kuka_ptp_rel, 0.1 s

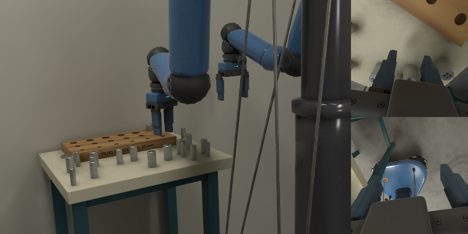R joints -4 17 96 0 -113 4, 526 -182 140, 0 0 -100, 0 -100 0, 94. L joints -12 3 102 0 -105 34, 444 140 73, 0 0 -100, 38 -93 0, 40. Torso joints 807. Base. Camera -715 649 358, 89 -42 -19, -44 -90 -5

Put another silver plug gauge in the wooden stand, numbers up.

R: PTP_REL {A1 0.02, A2 0.02, A3 -0.05, A4 0.01, A5 0.02, A6 -0.02}
L: PTP_REL {A1 -0.89, A2 -0.83, A3 0.91, A4 -0.01, A5 -0.10, A6 0.14}
